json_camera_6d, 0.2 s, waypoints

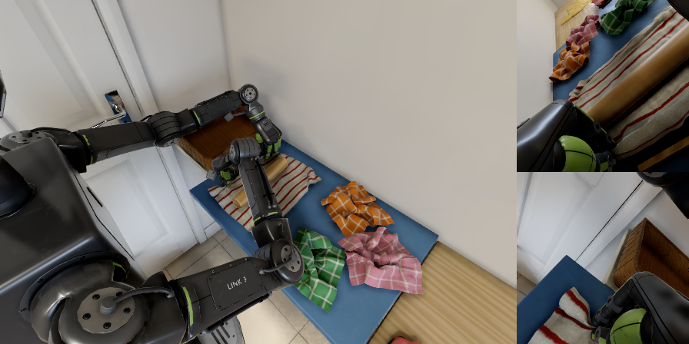R -109 36 855, 5 69 72, -69 -50 52, 0, tips 13 38 125, 20 50 126, 4 50 126, -13 47 122, -28 49 109. L 32 -66 944, 5 69 72, -69 -50 52, 0, tips 17 -40 125, 24 -53 126, 4 -49 126, -12 -47 121, -28 -48 109. Base. Camera 669, -4 -69 -72
{"right": {"position": [-0.109, 0.036, 0.855], "rotation": [-0.718, 0.526, -0.456, -0.695, -0.495, 0.522], "gripper": 0.000, "thumb": [0.013, 0.038, 0.125], "index": [0.020, 0.050, 0.126], "middle": [0.004, 0.050, 0.126], "ring": [-0.013, 0.047, 0.122], "little": [-0.028, 0.049, 0.109]}, "left": {"position": [0.032, -0.066, 0.944], "rotation": [-0.725, 0.520, -0.452, -0.688, -0.502, 0.524], "gripper": 0.000, "thumb": [0.017, -0.040, 0.125], "index": [0.024, -0.053, 0.126], "middle": [0.004, -0.049, 0.126], "ring": [-0.012, -0.047, 0.121], "little": [-0.028, -0.048, 0.109]}, "base": [0.000, 0.000, 0.000]}

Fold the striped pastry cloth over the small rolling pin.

{"right": {"position": [-0.111, 0.035, 0.856], "rotation": [-0.718, 0.526, -0.456, -0.694, -0.493, 0.524], "gripper": 0.000, "thumb": [0.017, 0.064, 0.114], "index": [0.020, 0.039, 0.121], "middle": [0.005, 0.043, 0.122], "ring": [-0.013, 0.047, 0.122], "little": [-0.028, 0.050, 0.109]}, "left": {"position": [0.030, -0.067, 0.945], "rotation": [-0.725, 0.520, -0.452, -0.688, -0.503, 0.524], "gripper": 0.000, "thumb": [0.017, -0.066, 0.115], "index": [0.020, -0.039, 0.121], "middle": [0.005, -0.042, 0.122], "ring": [-0.012, -0.047, 0.121], "little": [-0.028, -0.049, 0.109]}, "base": [0.000, 0.000, 0.000]}
